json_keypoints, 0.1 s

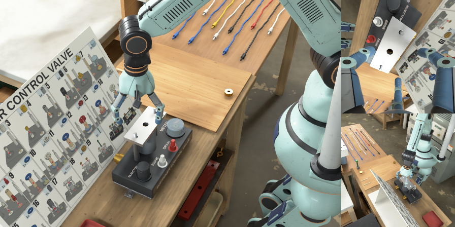R 429 280 173, 2 1 -100, 100 1 2, 98, tips 0 -61 147, 47 28 146, -48 28 147. Base. Camera -49 1047 1067, 31 -63 -71, -89 -45 1
{"arm": {"points": [427.3, 278.7, 292.8, 369.9, 279.2, 172.0, 488.2, 280.1, 173.8], "thumb": [0.0, -61.4, 146.9], "index": [47.3, 27.5, 146.5], "middle": [-47.8, 27.7, 146.6]}, "base": [0.0, 0.0, 0.000]}

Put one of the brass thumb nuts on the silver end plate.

{"arm": {"points": [409.3, 257.8, 303.8, 360.4, 254.4, 183.3, 460.7, 262.7, 184.4], "thumb": [0.0, -54.9, 146.9], "index": [36.7, 21.5, 146.5], "middle": [-37.7, 21.6, 146.6]}}
